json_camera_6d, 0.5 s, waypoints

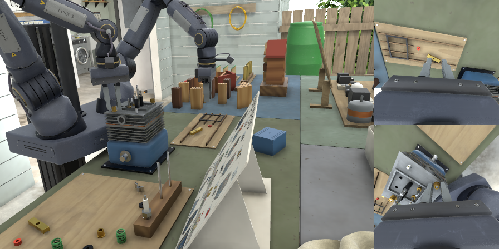R -233 -62 964, 5 94 34, -92 17 -34, 20. L 81 -106 1186, 5 94 34, -26 34 -90, 26. Base. Camera 462, -5 -94 -34
{"right": {"position": [-0.233, -0.062, 0.964], "rotation": [0.380, 0.298, -0.876, -0.924, 0.170, -0.343], "gripper": 0.020}, "left": {"position": [0.081, -0.106, 1.186], "rotation": [0.964, 0.046, -0.263, -0.263, 0.341, -0.903], "gripper": 0.026}, "base": [0.000, 0.000, 0.000]}

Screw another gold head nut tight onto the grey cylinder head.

{"right": {"position": [-0.233, -0.062, 0.964], "rotation": [0.926, 0.088, -0.366, -0.374, 0.335, -0.865], "gripper": 0.020}, "left": {"position": [0.081, -0.106, 1.186], "rotation": [0.964, 0.046, -0.263, -0.263, 0.341, -0.902], "gripper": 0.026}, "base": [0.000, 0.000, 0.000]}
